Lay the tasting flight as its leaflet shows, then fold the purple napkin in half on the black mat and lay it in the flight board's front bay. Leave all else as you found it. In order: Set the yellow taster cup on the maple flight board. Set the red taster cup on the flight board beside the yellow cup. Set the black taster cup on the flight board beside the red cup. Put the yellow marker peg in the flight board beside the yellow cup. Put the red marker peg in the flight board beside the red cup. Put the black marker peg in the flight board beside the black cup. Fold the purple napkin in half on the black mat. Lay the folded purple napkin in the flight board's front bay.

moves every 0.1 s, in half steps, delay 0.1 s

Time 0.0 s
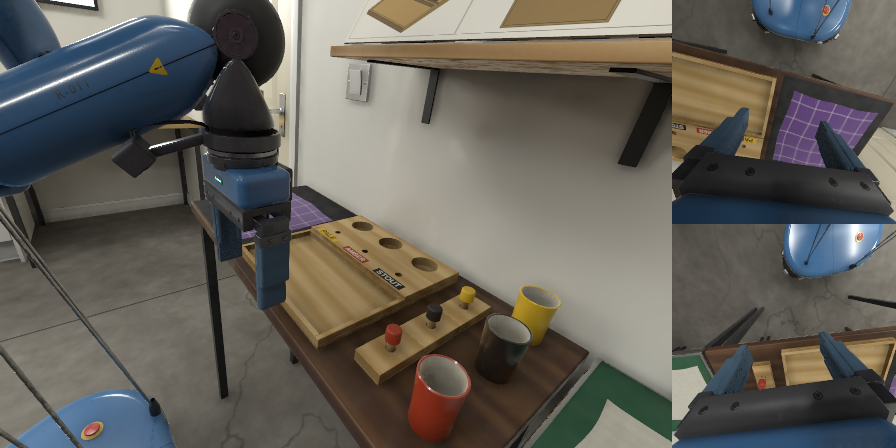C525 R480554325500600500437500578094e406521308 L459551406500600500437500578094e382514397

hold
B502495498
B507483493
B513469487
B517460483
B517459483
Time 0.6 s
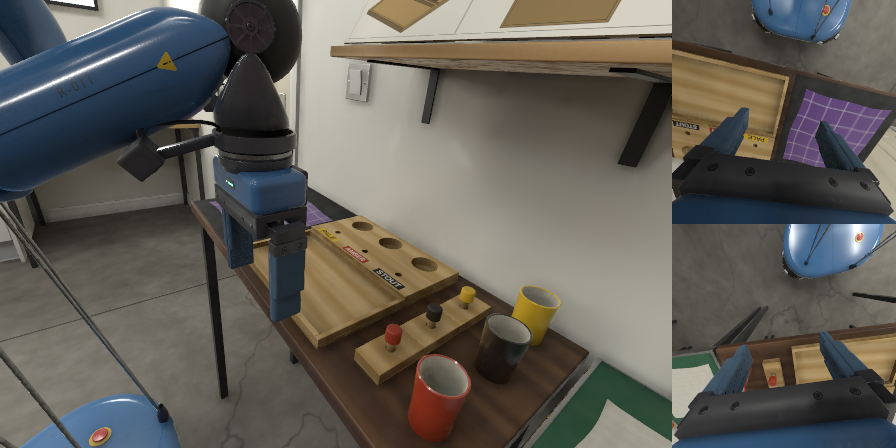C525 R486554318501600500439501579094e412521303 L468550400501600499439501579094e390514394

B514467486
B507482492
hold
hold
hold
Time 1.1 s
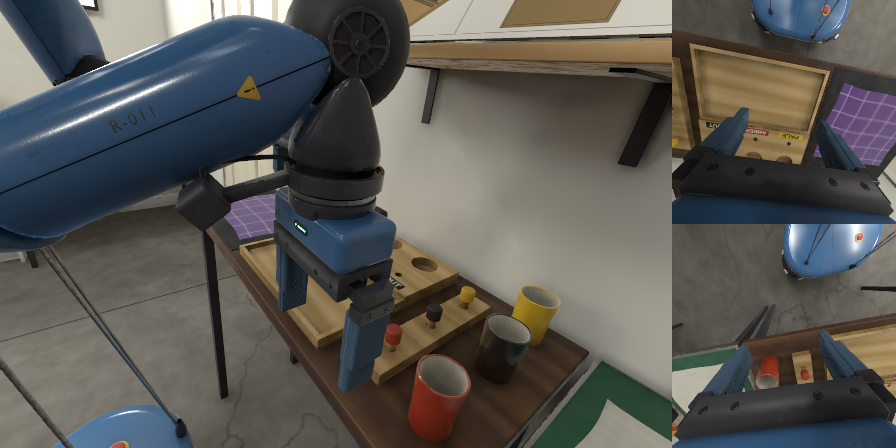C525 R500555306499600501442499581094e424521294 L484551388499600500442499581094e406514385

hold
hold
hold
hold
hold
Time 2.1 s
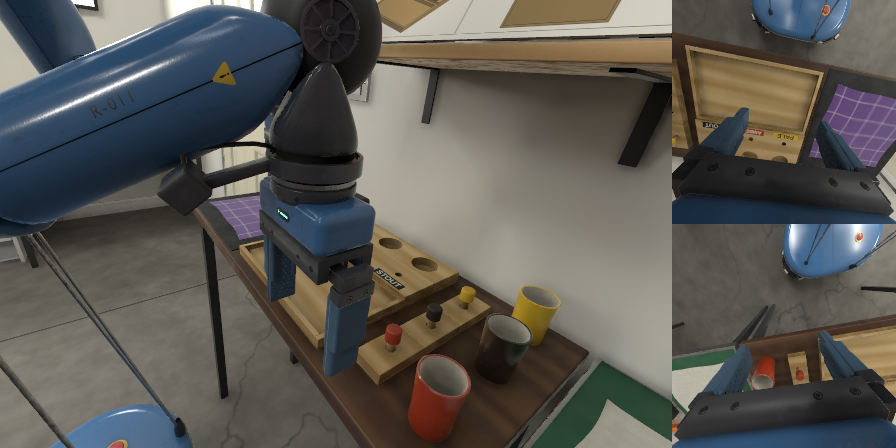C525 R498554308500600500442500581094e423521294 L482551390500600500442500581094e405514385

hold
hold
hold
hold
hold
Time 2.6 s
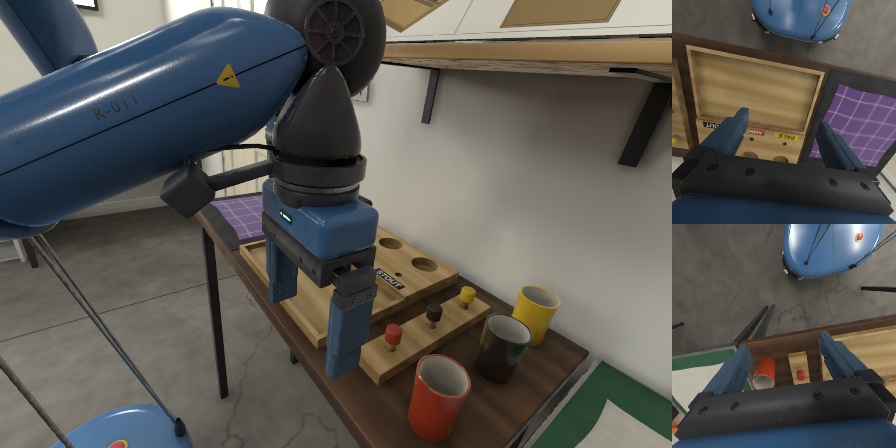C525 R498554307500600500442500581094e423521294 L482551389500600500442500581094e405514385

hold
R500502500 L500502500
R500512500e500512500 L500512500e500512500
R498526500e500530500 L498528500e500528500
R498540500e500540500 L500540500e500540500
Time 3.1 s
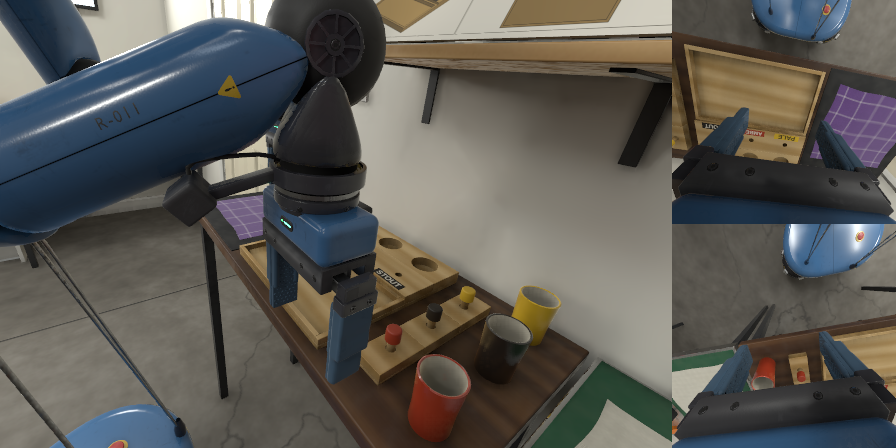C525 R498557307500600500442500581094e423522294 L482553389500600500442500581094e405515385

R500544500e500542500 L500544500e500542500
R502542500e500542500 L500540500e500542500
R500530500e502536500 L500530500e502536500
R500512500
hold
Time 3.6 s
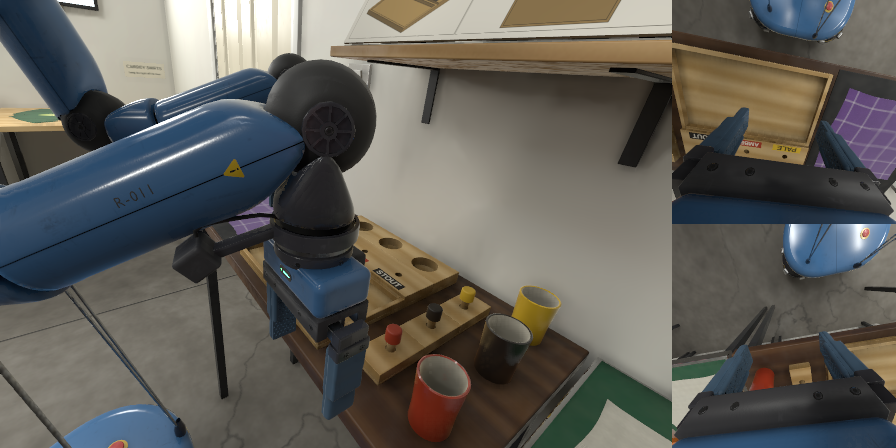C525 R498567307500600500442500581094e423533294 L482563389500600500442500581094e405526385

hold
hold
hold
R517500507503500494484 L493504517500508498462
R535500517504500489500 L485506536501518496500
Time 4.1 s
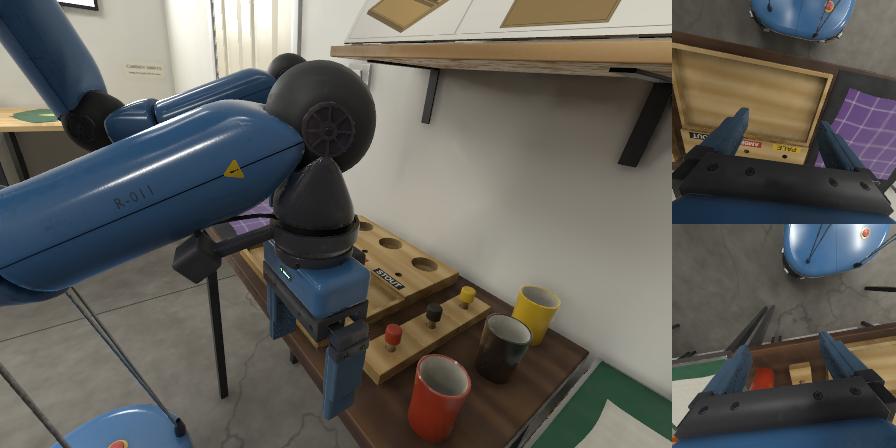C525 R498567308501600500442500581094e423533294 L482563390500600500443500582094e405526385

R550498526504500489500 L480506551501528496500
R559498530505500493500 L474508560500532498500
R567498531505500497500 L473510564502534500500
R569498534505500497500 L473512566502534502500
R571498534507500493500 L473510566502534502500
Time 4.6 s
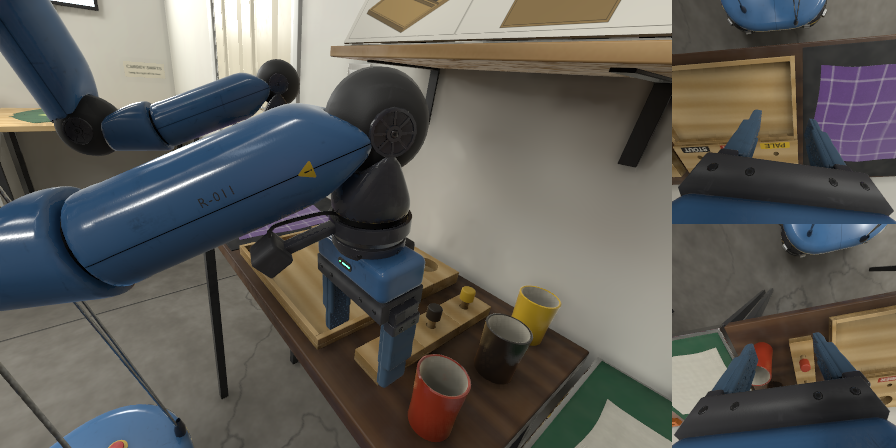C525 R514567315507600505442500581078e434534296 L475565405502600500468501595056e399528389

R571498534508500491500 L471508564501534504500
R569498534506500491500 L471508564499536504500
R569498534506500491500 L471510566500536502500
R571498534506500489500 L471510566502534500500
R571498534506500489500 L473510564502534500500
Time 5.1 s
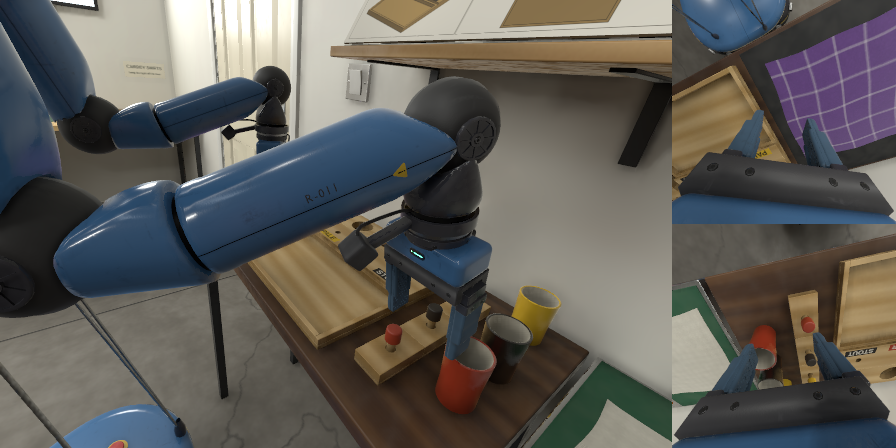C525 R534566325515598511442500581078e449532300 L468568423500600500501500600056e396529394

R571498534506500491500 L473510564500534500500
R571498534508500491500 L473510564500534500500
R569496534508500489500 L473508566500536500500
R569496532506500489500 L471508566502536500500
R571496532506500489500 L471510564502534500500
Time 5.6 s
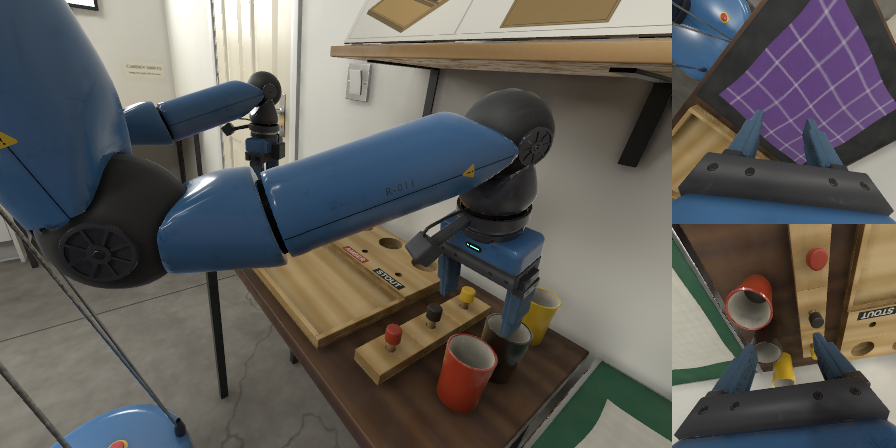C525 R553566334523596517442500581078e463528304 L460571441500600499534501594056e394529399

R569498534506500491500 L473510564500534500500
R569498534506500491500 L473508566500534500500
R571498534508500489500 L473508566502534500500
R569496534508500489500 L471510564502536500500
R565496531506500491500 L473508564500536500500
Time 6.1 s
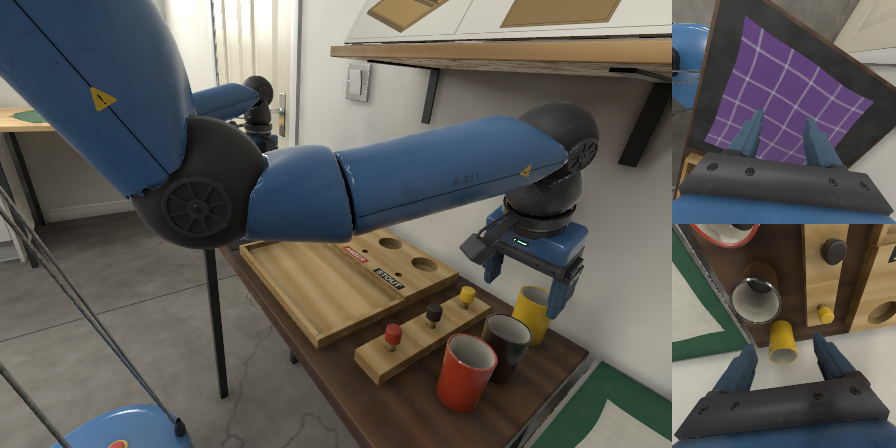C525 R573566344531592523442500581078e477521308 L452574459500600500562500578056e394527405

R556496527503500493500 L474508560500532500500
R545498521503500493500 L477508555502528500500
R530502514503500494500 L482508539502522500500
R517504507 L488508522500514500500
R506504503 L494506509
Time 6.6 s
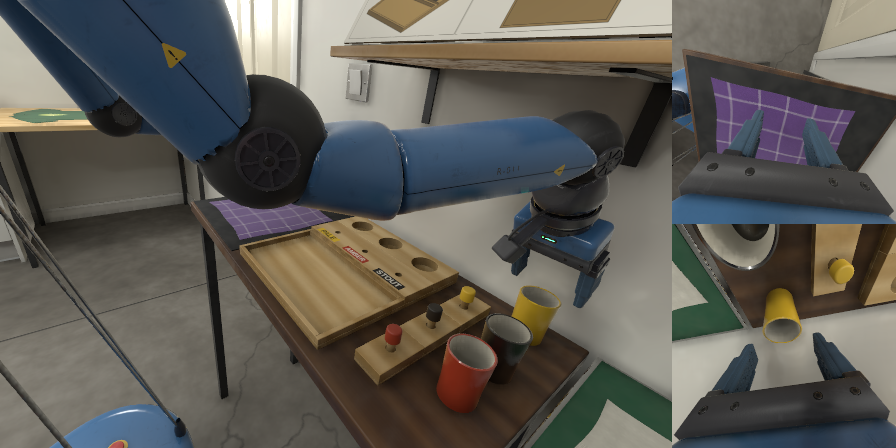C525 R586566350537589526442500581078e487514312 L446576473500600500581501559056e395525413

hold
hold
L500498500
hold
hold
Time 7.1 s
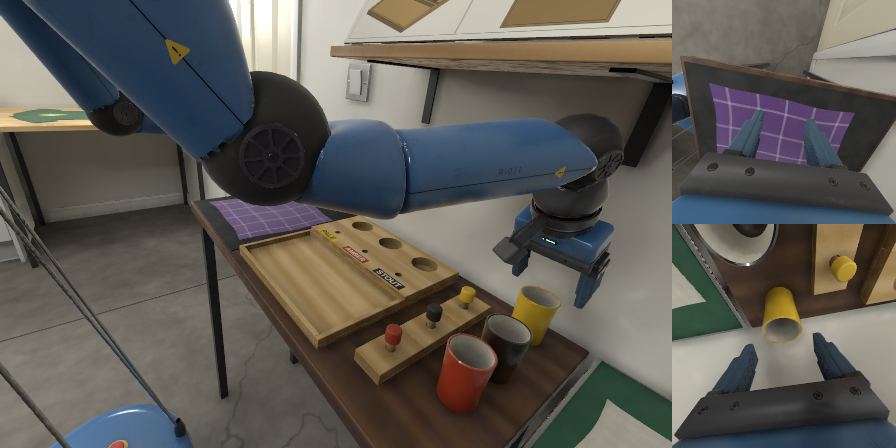C525 R586566350537589526442500581078e488513312 L446577474500600500581500558056e395525413

hold
R502518500
R502540502502500500500
R500550502
R500552502
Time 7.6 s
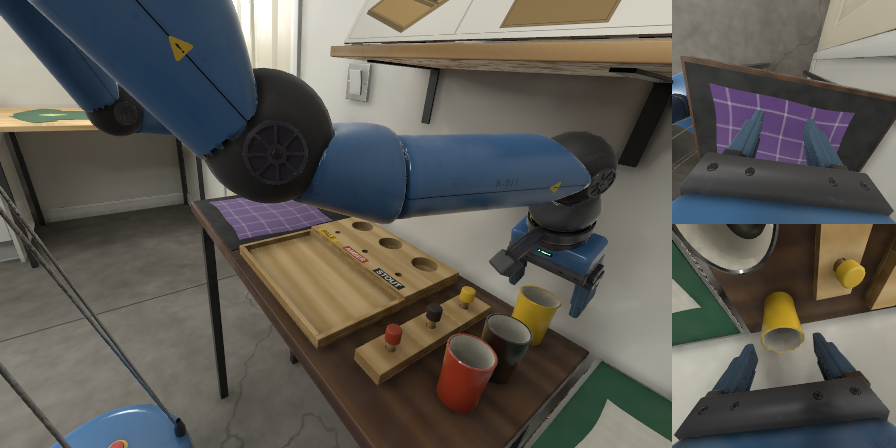C525 R586572351536589527442499581078e488513312 L446577474500600500581500558056e395525413

R500548500
R500536500
R500518500
hold
hold
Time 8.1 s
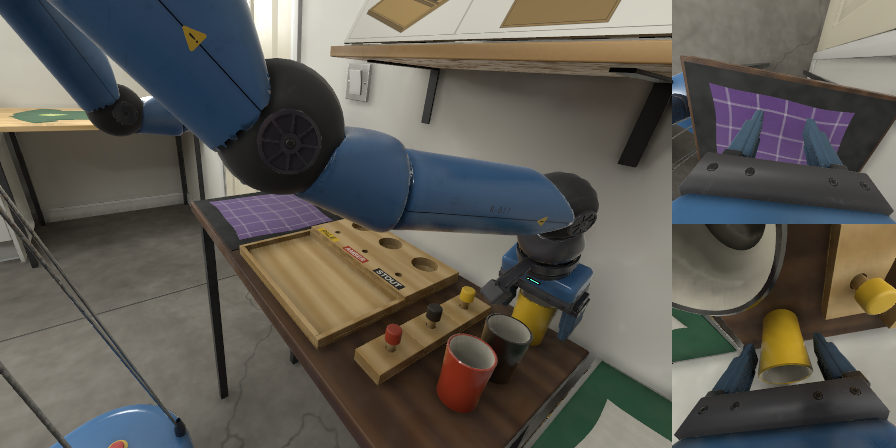C525 R586582351537589527442499581078e490511313 L446577474500600500581500558056e395525413

R498500500500500500466
hold
hold
hold
hold
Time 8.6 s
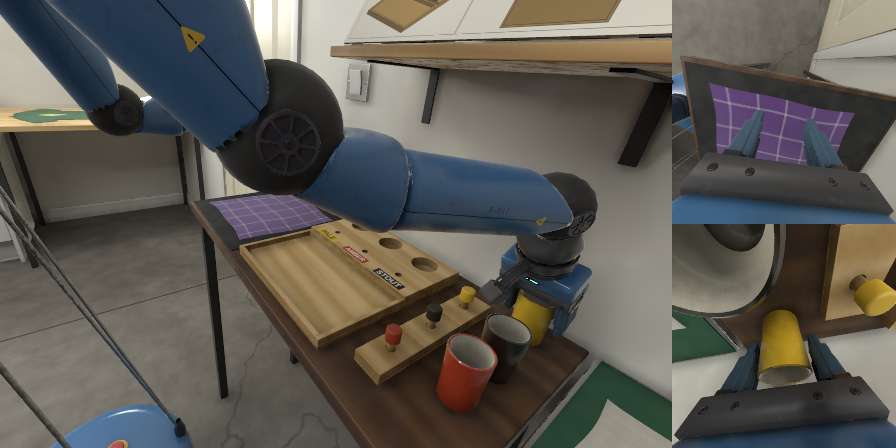C525 R586582351537589527442499581059e490511313 L446577474500600500581500558056e395525413

hold
hold
hold
R497474504
R490452512
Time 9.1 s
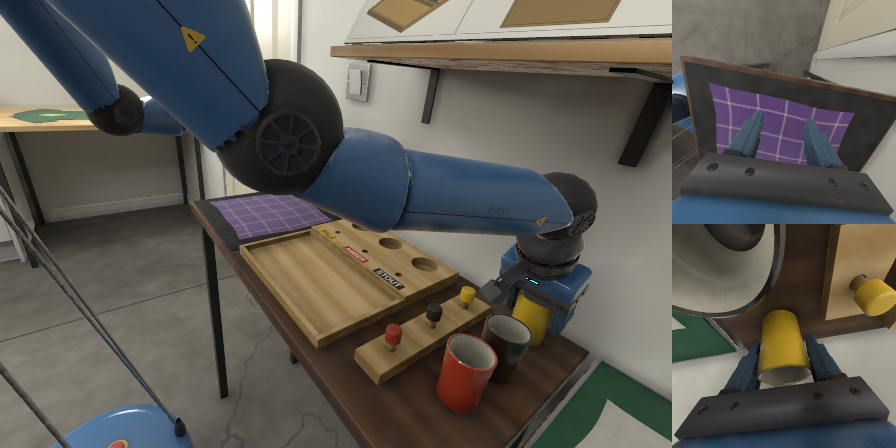C525 R586581351536589527442499581058e490511313 L446577474500600500581500558056e395525413

R476452530
R460466549
R450480568
R442492579 L500500500
R438496582
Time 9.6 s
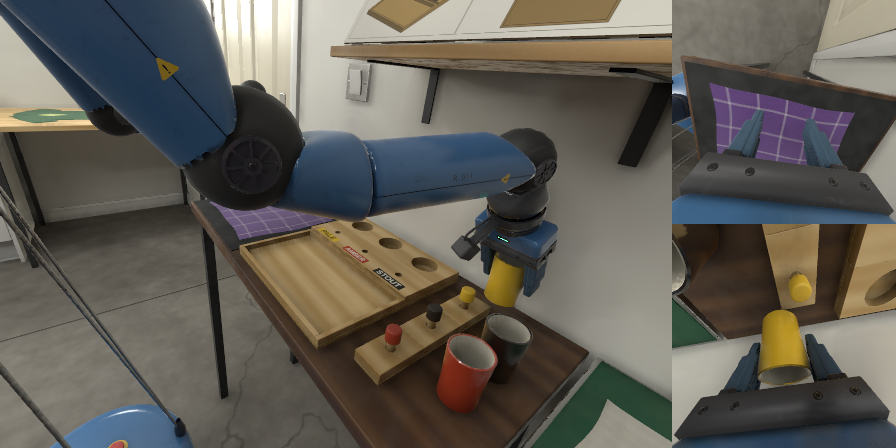C525 R576572364537589527442500581058e482516316 L446577474500600500581500558056e395525413

R438496582
R436496581
R438496582
R438496582
R438496582
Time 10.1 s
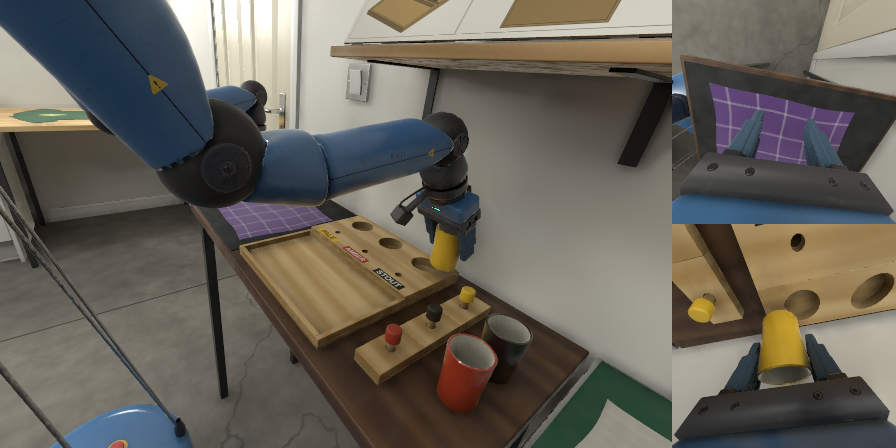C525 R559571386537589527442500581058e473519323 L446577474500600500581500558056e395525413

R438496582
R438494582
R438494582
R438496582
R438494582
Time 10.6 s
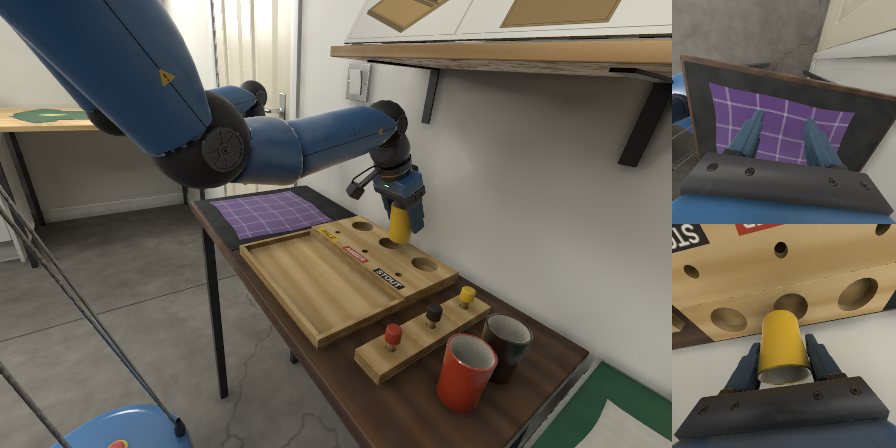C525 R541570409537589526442500581058e467518333 L446577474500600500581500558056e395525413

R438494578
R444496571
R454500558
R472512537
R487522516
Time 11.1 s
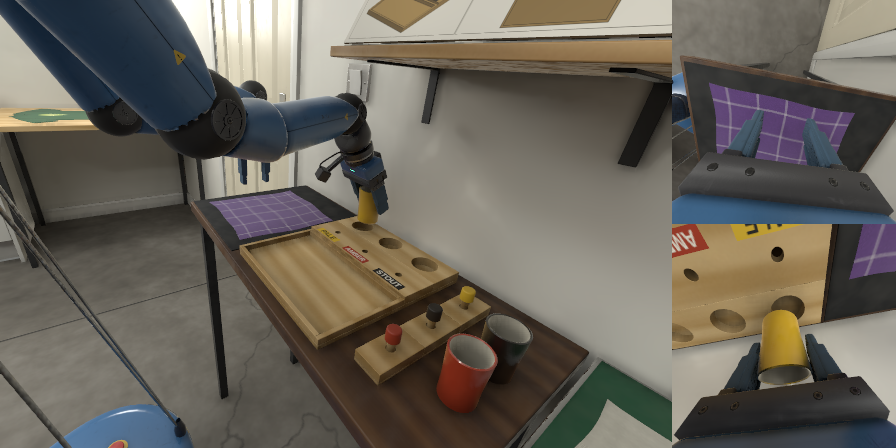C525 R527570428537589527442500581058e463514344 L446577474500600500581500558056e395525413

R495516505
hold
hold
hold
hold
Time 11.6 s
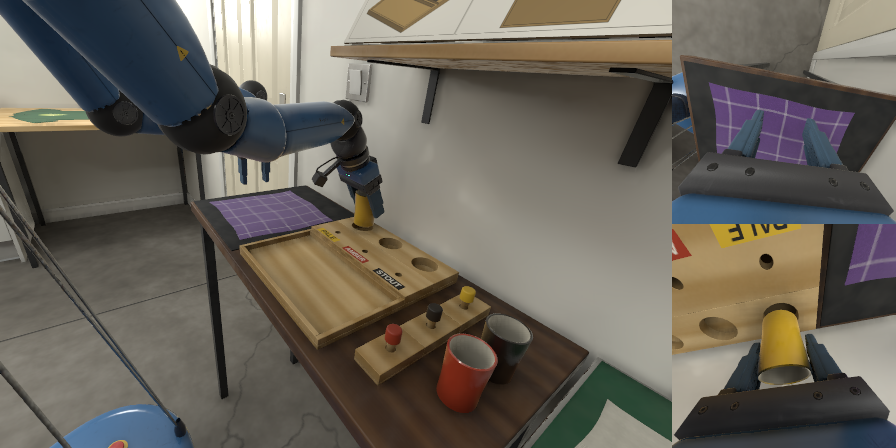C525 R526573429537589527442499581058e463513346 L446577474500600500581500558056e395525413

R498502500
R496508501
R496518501
R498526502
R500526500
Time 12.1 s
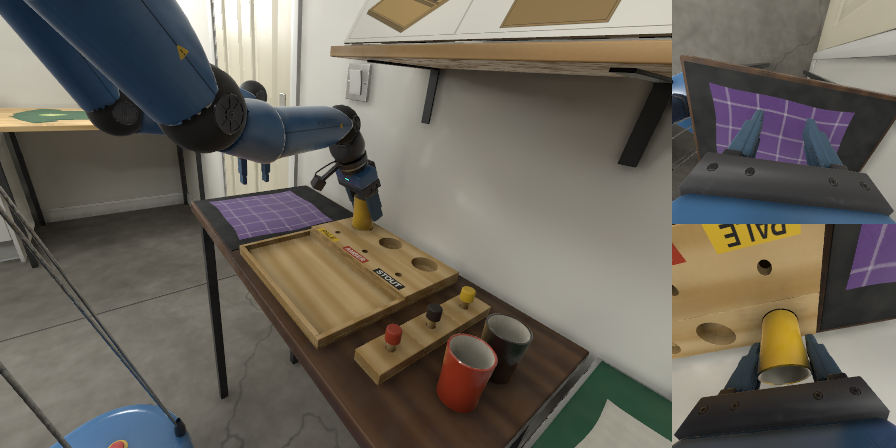C525 R525576429537589527442500581058e463512346 L446577474500600500581500558056e395525413

R500520500500500498520
hold
hold
hold
R500500500
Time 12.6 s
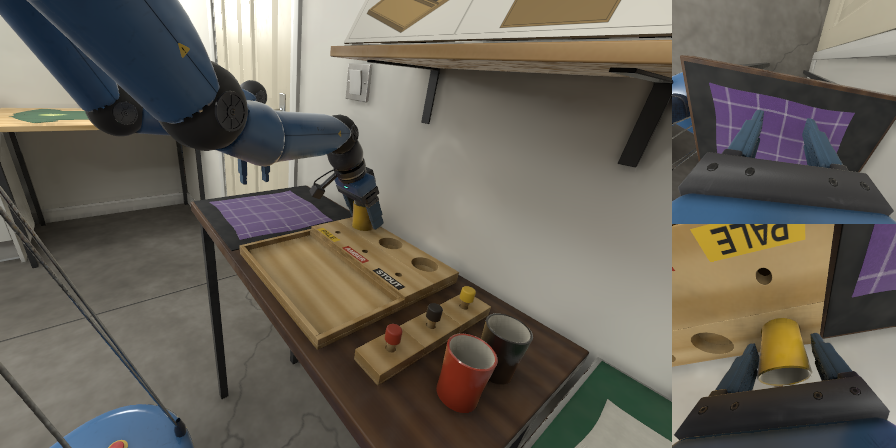C525 R525580430537589527442500581078e463512347 L446577474500600500581500558056e395525413

hold
hold
hold
R500472500
R500446500
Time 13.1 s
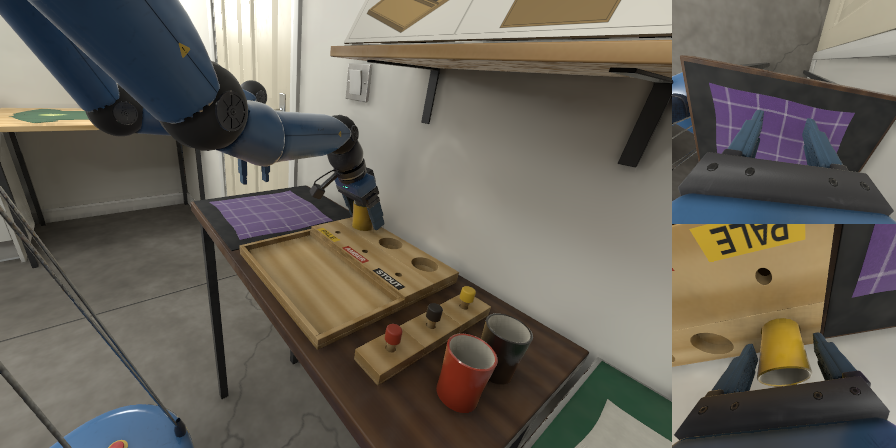C525 R525579429537589527442500581078e463512347 L446577474500600500581500558056e395525413

R500434498
R500436492
R503454476
R504478456
R507494430
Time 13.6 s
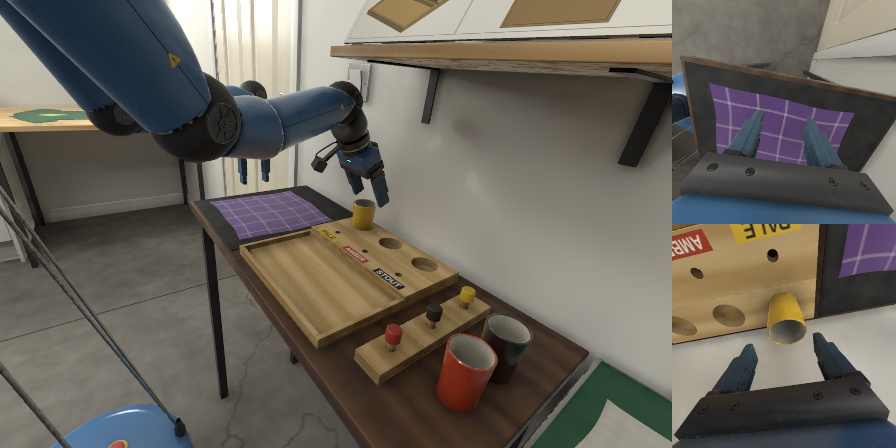C525 R525564426537589527442500581078e462515343 L446577474500600500581500558056e395525413

R511498410
R511500402
R509500400
R509500398
R511500400
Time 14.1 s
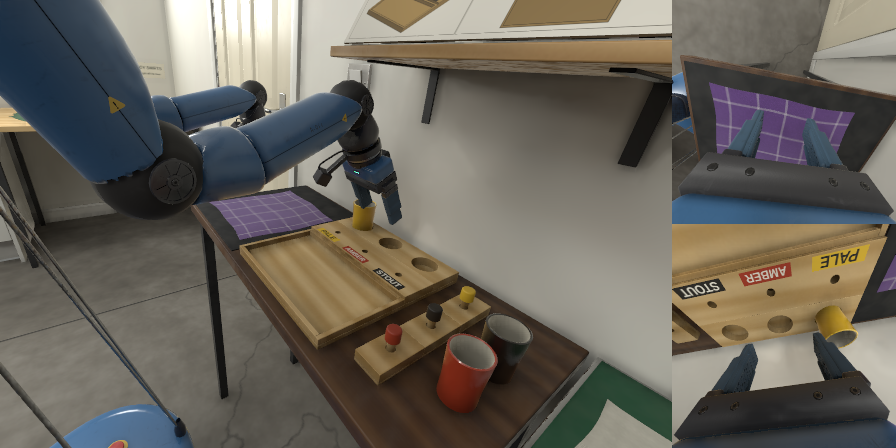C525 R528564401537589527442500581078e457525326 L446577474500600500581500558056e395525413

R511500400
R509500400
R509500398498500502500
R511500400
R511500400
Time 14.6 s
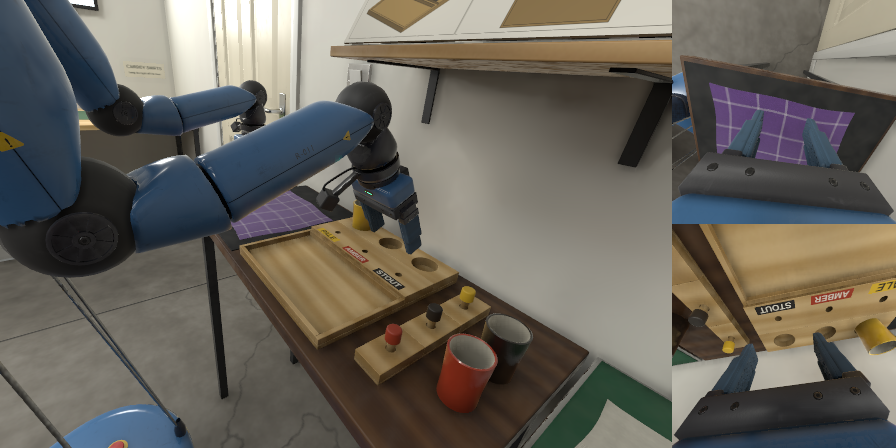C525 R531564373537589527441500581078e450531310 L446577474500600500581500558056e395525413

R509500398
R509498400
R511498400
R511500400
R509500398
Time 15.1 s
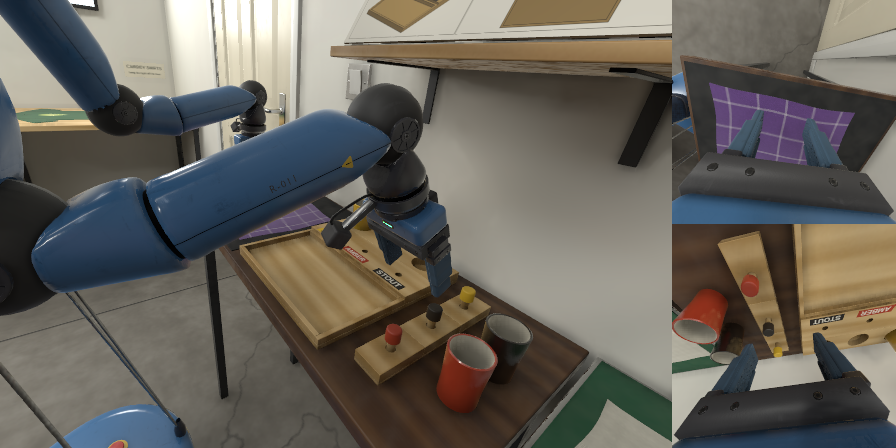C525 R534563345536589527441500581078e442533300 L446577474500600500581500558056e395525413

R511500398
R511500402
R509500410
R507502422
R504512448
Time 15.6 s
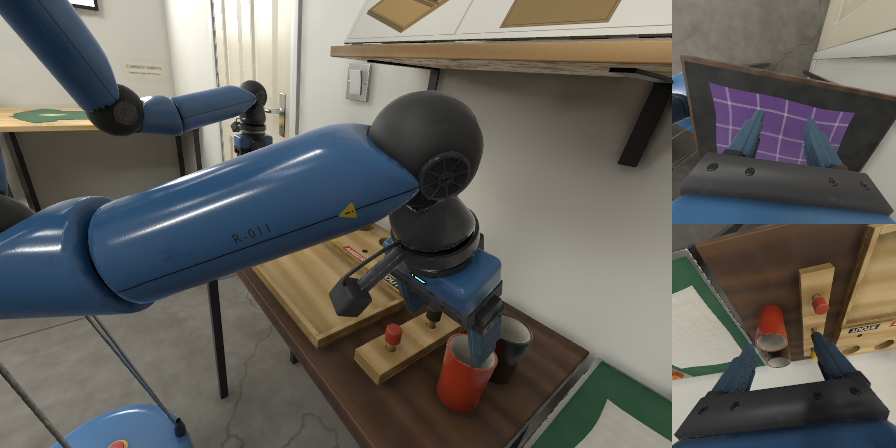C525 R537563318537589527441500581078e439533296 L446577474500600500581500558056e395525413

R503520472
R502514488
hold
hold
hold
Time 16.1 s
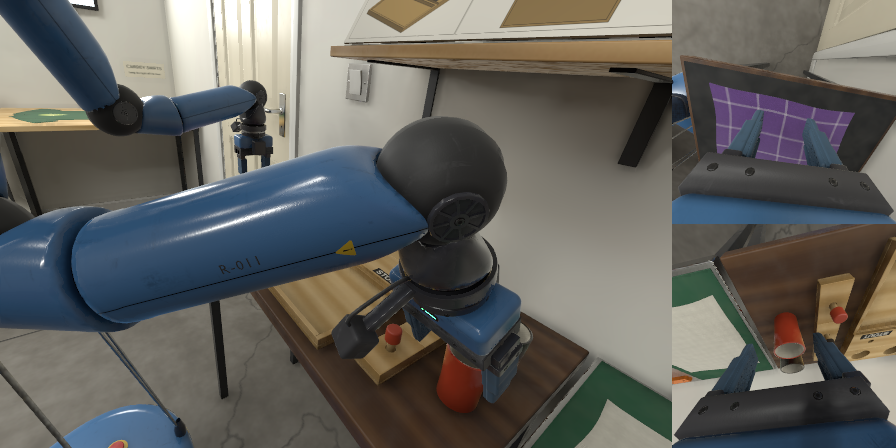C525 R538566313536589527441500581078e439533296 L446577474500600500581500558056e395525413

hold
R516500513
R535500529
R544498537500498500500
R544502537
